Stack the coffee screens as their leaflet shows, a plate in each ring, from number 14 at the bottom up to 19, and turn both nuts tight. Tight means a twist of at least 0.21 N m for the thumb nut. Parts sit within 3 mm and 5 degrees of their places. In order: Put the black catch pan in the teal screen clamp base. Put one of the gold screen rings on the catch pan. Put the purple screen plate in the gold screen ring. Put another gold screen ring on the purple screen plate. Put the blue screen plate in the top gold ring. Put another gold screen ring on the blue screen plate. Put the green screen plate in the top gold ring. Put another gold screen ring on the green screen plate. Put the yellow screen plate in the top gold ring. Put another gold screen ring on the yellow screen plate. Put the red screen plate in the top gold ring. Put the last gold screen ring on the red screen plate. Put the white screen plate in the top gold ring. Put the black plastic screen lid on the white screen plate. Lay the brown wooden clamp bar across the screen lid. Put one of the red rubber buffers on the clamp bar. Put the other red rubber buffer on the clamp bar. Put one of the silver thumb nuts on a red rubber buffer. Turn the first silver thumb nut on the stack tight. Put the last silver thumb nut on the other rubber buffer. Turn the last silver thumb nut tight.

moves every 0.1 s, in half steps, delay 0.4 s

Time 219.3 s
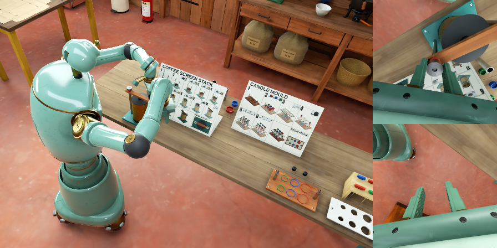C547 R490750480500600500596500527040e472705411 L473769542500600500478500597029e440735602

L498496499503616500500e500498500
L498496499501620498500e500500500
L498496499501618498500
L498496499501608498500
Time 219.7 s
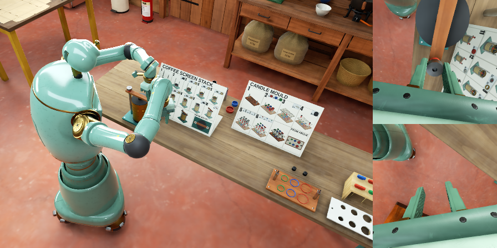C547 R490750480500600500596500527040e472705411 L473769542500600500561500579029e440735602

L498496499501568498500
L498496499500526500500
hold
hold
